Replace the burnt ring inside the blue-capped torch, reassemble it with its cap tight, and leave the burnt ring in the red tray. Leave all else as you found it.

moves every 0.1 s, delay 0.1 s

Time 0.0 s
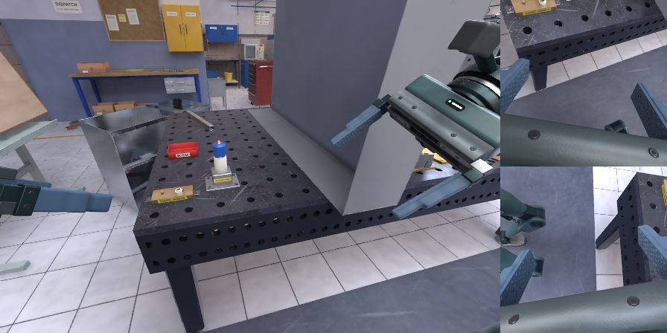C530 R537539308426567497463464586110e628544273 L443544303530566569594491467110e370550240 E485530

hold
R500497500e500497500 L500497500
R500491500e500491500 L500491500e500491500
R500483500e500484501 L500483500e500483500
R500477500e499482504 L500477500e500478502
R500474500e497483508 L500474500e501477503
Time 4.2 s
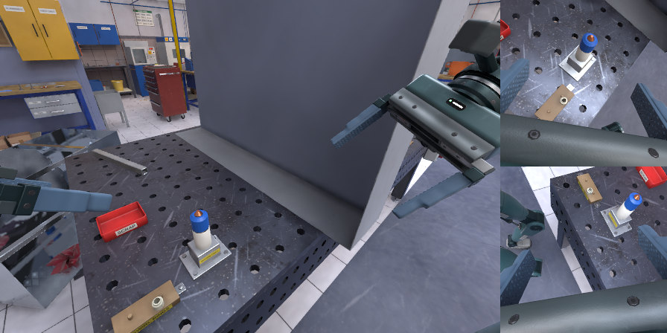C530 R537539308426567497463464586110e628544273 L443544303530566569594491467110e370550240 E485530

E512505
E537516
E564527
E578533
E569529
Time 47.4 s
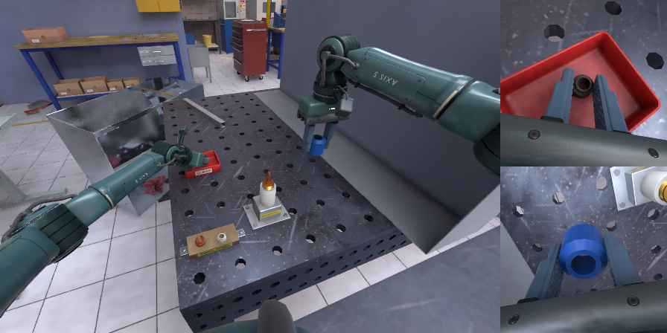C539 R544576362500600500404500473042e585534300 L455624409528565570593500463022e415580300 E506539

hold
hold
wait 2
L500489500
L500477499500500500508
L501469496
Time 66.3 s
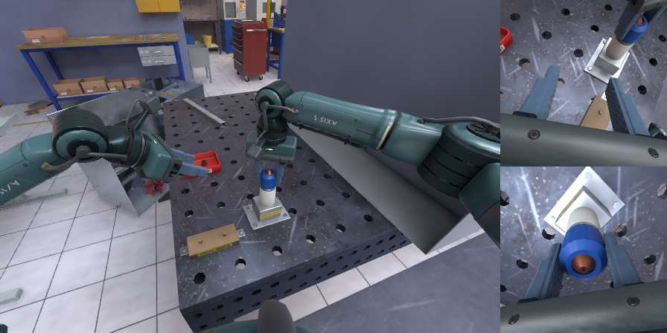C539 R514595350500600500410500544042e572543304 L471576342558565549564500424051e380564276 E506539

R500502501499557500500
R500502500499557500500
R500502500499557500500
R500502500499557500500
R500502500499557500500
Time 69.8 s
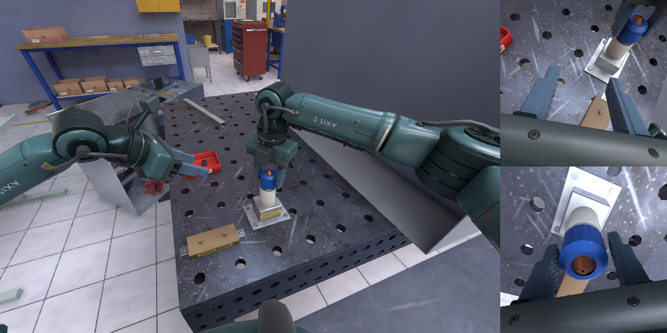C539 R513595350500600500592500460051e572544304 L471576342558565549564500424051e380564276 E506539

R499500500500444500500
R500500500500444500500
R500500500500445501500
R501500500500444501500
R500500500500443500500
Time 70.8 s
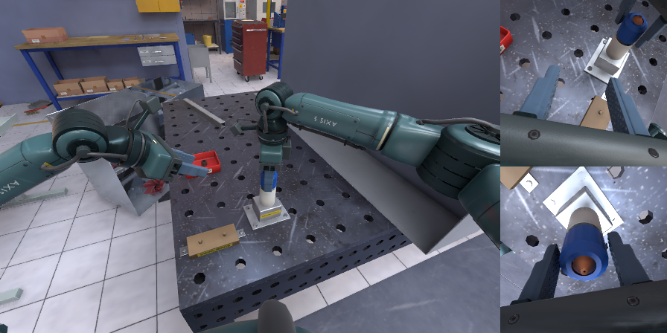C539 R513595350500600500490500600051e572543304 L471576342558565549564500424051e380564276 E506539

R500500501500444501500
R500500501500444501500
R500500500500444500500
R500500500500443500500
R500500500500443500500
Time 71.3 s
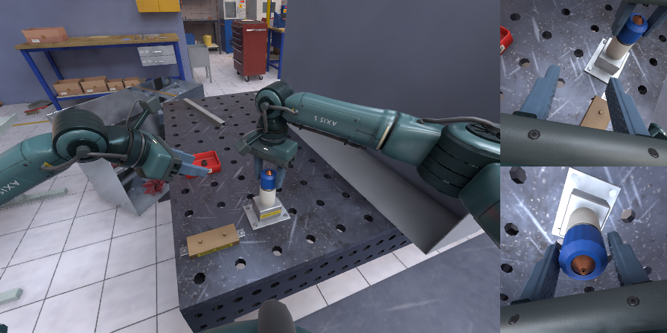C539 R514595350500600500409500541051e572543304 L471576342558565549564500424051e380564276 E506539

R500500500500444500500
R500500500500448501500
R500500500500467501500
R500500500500488500500
hold
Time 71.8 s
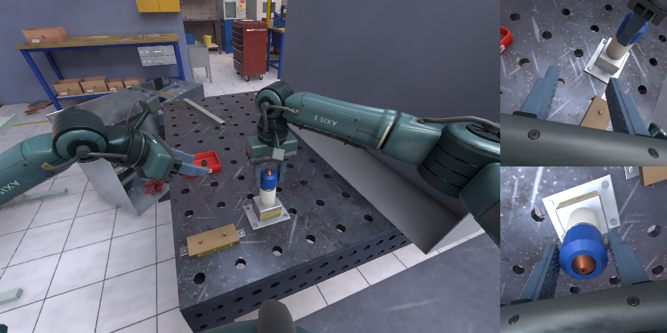C539 R513595350500600500404500472051e572543304 L471576342558565549564500424051e380564276 E506539

R500500500500500500480
hold
hold
hold
R500500500500504500500
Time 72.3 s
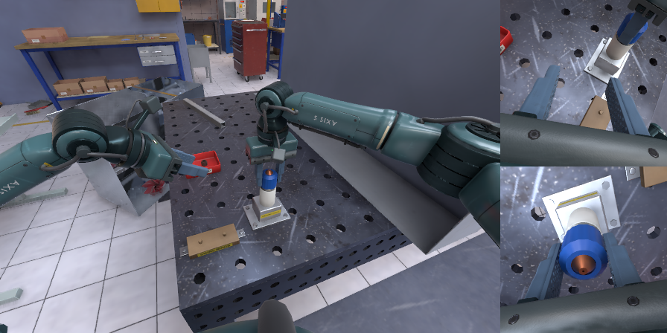C539 R514595350500600500404500472042e572543304 L471576342558565549564500424051e380564276 E506539

R500500500500523500500
R500500500500544500500
R500500500500555499500
R500500500500556499500
R500500500500556499500
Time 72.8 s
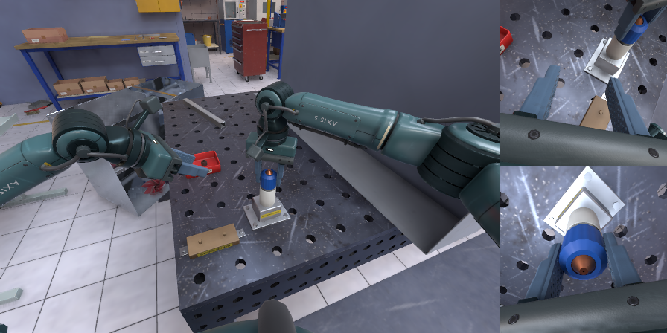C539 R513595350500600500411500545042e572543304 L471576342558565549564500424051e380564276 E506539

R500500500500556499500
R500500500499556499500
R500500500499556499500
R500500500499557499500
R500500500499557499500
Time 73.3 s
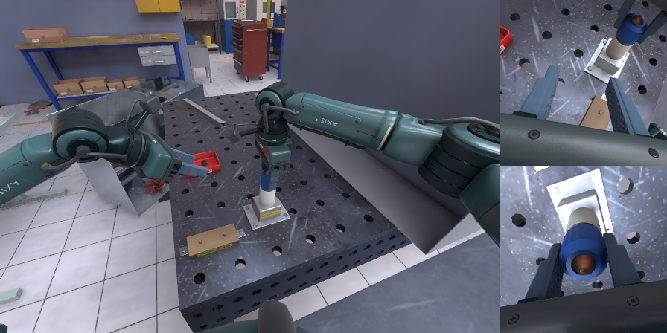C539 R514595350500600501483499598042e573543304 L471576342558565549564500424051e380564276 E506539

R500500500499557499500
R500500500499556500500
R500500500499556500500
R500500500499555500500
R500500500499556500500
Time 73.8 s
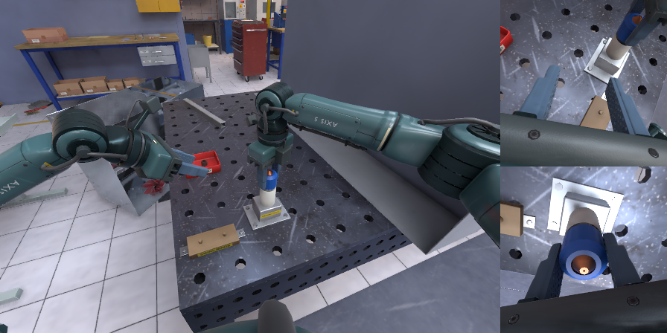C539 R514595350500600501583499556042e573543304 L471576342558565549564500424051e380564276 E506539

R500500500499557500500
R500500500499556500500
R500500500499556501500
R500500500499556501500
R500500500499556501500
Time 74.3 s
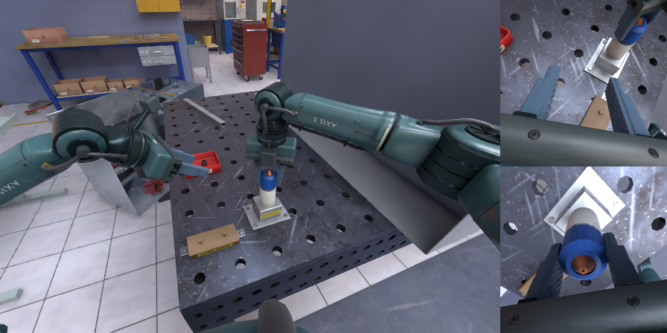C539 R514595350501600501590500457042e572544304 L471576342558565549564500424051e380564276 E506539

R500500500499556501500
R500500500499557501500
R500500500500556501500
R500500500500553501500
R500500500500532501500
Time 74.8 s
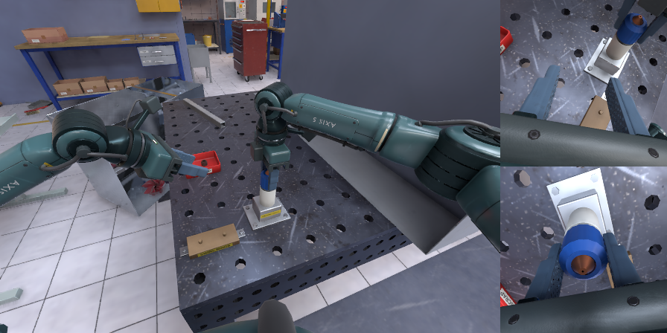C539 R514595350501600500510500400042e572544304 L471576342558565549564500424051e380564276 E506539

R500500500500512501500
hold
hold
R500500500500500501510
hold
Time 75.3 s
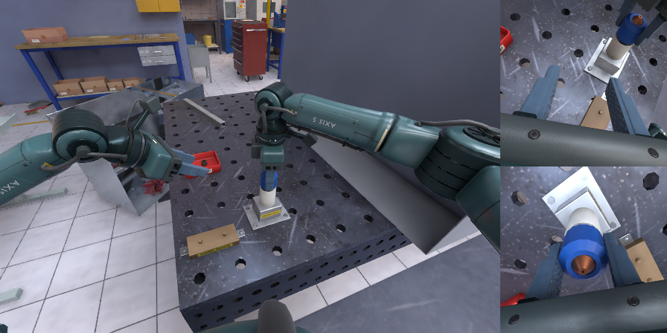C539 R514595350501600500499500400045e572544304 L471576342558565549564500424051e380564276 E506539

hold
hold
R500500500500496500500
R500500500500477500500
R500500500500456500500
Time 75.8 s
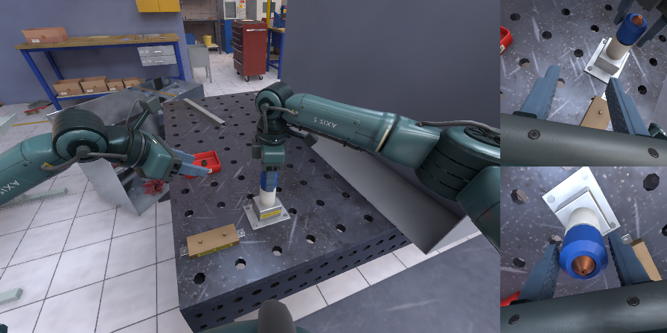C539 R514595350500600500513500401052e572544304 L471576342558565549564500424051e380564276 E506539

R499500500500446500500
R500500500500444500500
R500500500500444501500
R500500500500443501500
R500500500500444500500
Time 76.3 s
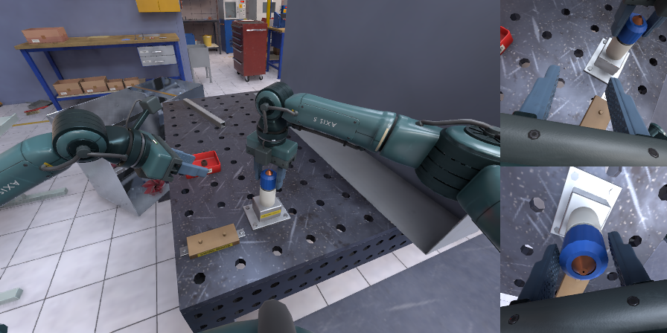C539 R513595350500600500591500460052e572544304 L471576342558565549564500424051e380564276 E506539

R500500500500444500500
R500500500500444500500
R500500500500443501500
R500500500500443501500
R500500500501444501500
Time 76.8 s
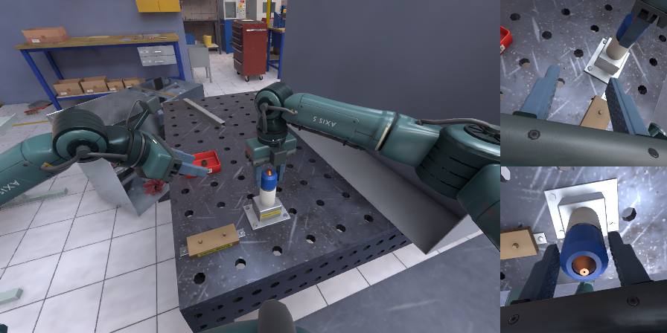C539 R513595350500600499581500559052e572543304 L471576342558565549564500424051e380564276 E506539

R500500500501444500500
R500499500500444500500
R500499500500444500500
R500500501500444501500
R500500501500444500500
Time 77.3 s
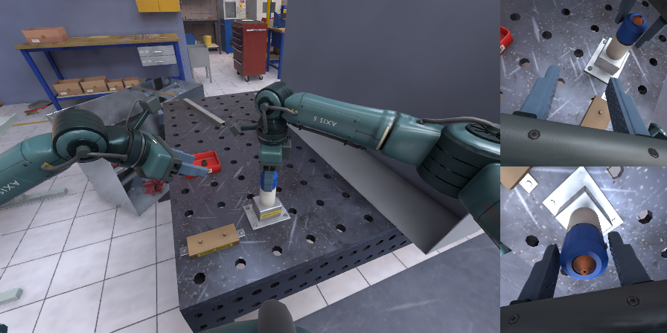C539 R514595350500600500490500600052e572543304 L471576342558565549564500424051e380564276 E506539

R500500500500444500500
R500500500500443500500
R500500500500443501500
R500500500500444501500
R500500500500444500500
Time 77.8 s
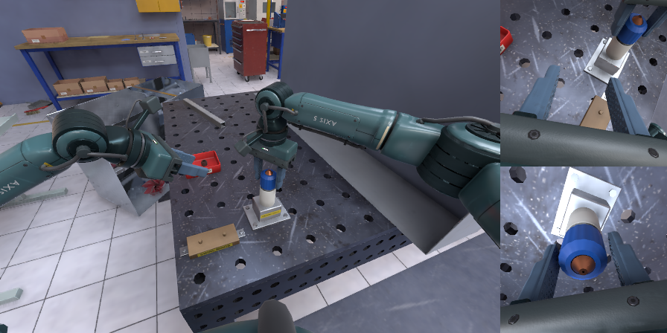C539 R513595350500600500414500551052e572543304 L471576342558565549564500424051e380564276 E506539

R500500500500444500500
R500500500500447500500
R500500500500467500500
R500500500500488500500
hold
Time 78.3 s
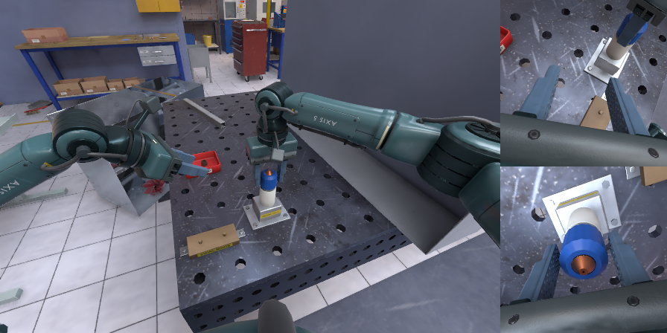C539 R514595350500600500404500472052e572543304 L471576342558565549564500424051e380564276 E506539

R500500500500500500479
hold
hold
hold
R500500500500504500500
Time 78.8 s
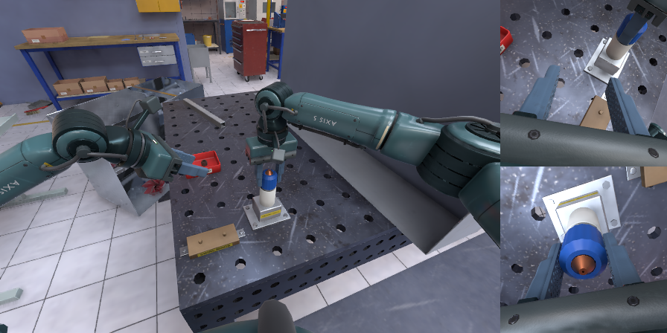C539 R514595350500600500404500472041e572543304 L471576342558565549564500424051e380564276 E506539

R500500500500523500500
R500500500500544500500
R500500500500555500500
R500500500500556500500
R500500500500556500500
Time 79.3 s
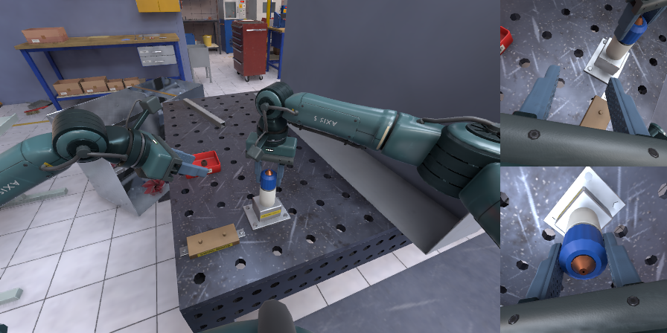C539 R514595350500600500410500544041e572543304 L471576342558565549564500424051e380564276 E506539

R500500500500557499500
R500500500500557499500
R500500500499557499500
R500500500499556499500
R500500500499556499500
